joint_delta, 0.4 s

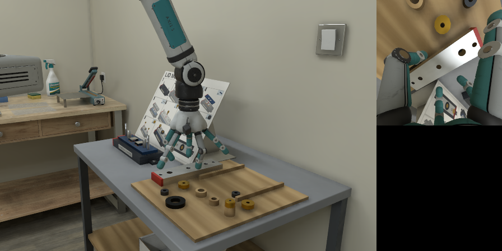R joints 38 52 101 1 27 -102, 469 -319 59, 0 1 -100, 45 89 1, 87, tips 0 -51 146, 113 -37 129, 30 42 147, -30 42 147, -112 -37 129. Torso joints 841. Base. Camera -347 -787 413, 84 48 -26, 50 -87 1

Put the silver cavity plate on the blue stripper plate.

R498499502499499503501t500500501i500500500m500500500r500500500l500500500 B500500500
